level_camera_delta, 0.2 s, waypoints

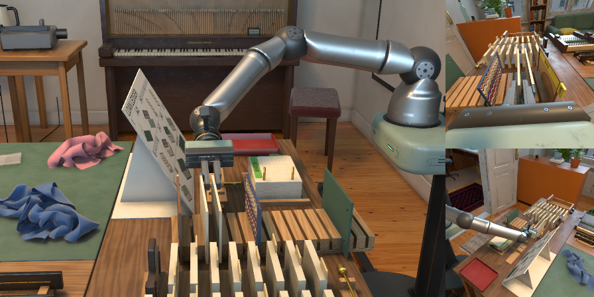R -19 467 1022, 10 35 -93, -99 0 -11, 12. Base. Camera 575, 0 35 94, 100 -1 0

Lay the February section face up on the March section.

R500500500500500500488 B500500500
